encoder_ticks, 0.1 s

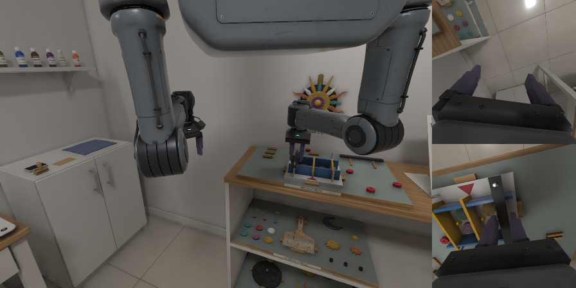R joints -3 5 -10 98 42 -96 -2, 396 -256 87, -1 0 -100, 50 87 0, 28. L joints -11 -4 -2 115 -16 -105 46, 359 200 148, 0 0 -100, -50 87 0, 94. Torso joints 615. Base. Camera -407 141 456, 94 -6 -33, -8 -100 -4
2011,2101,1929,3166,2528,954,2031,28,1920,2006,2029,3356,1870,858,2571,94,615,0,0,2048

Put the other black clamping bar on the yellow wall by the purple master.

2000,2090,1955,3174,2440,960,2092,34,1920,2006,2029,3355,1869,860,2572,94,616,0,0,2048
